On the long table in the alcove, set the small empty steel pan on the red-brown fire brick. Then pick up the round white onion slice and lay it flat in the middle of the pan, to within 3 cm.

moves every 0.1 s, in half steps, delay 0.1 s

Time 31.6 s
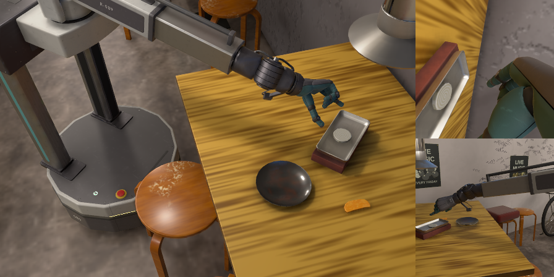C550 R577722460558559444569500572057t515495622i516599620m506536587r491532578l482532569e508685478

hold
hold
hold
hold
hold
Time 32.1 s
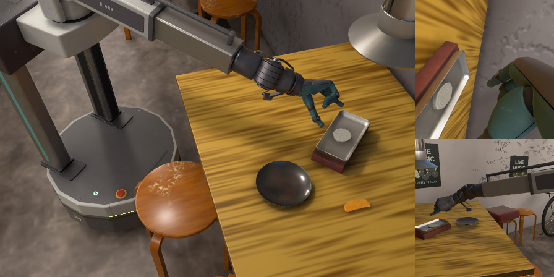C550 R577723459558559444569500572057t515495622i516599620m506536587r491532578l482532570e508685478

hold
hold
hold
hold
hold
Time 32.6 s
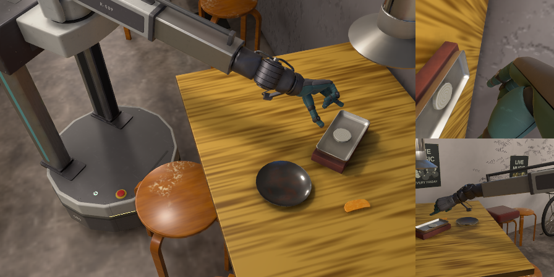C550 R577723459558559444569500572057t515495622i516599620m506536587r491532578l482532570e508685478

done
